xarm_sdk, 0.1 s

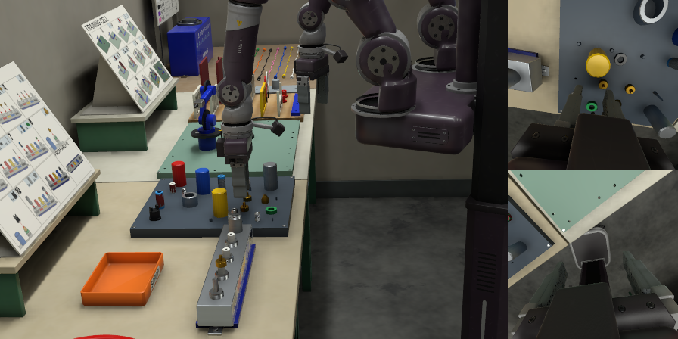R 352 -81 155, 0 0 -100, 0 -100 0, 94. L 348 298 62, -1 1 -100, 41 -91 -1, 36. Base. Camera -443 1526 648, 49 -80 -35, -86 -50 -6
right.set_servo_cartesian([352.0, -80.6, 155.0, 179.9, 0.1, 0.0])
right.set_gripper_position(850)
left.set_servo_cartesian([348.0, 298.3, 61.9, -179.4, 0.2, 24.2])
left.set_gripper_position(328)
base.move(0.0, 0.0, 0.0)

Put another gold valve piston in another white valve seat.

right.set_servo_cartesian([351.8, -80.7, 155.0, 179.9, 0.2, 0.0])
left.set_servo_cartesian([355.4, 281.0, 49.0, -180.1, 0.1, 24.2])
base.move(0.1, 0.0, 0.0)
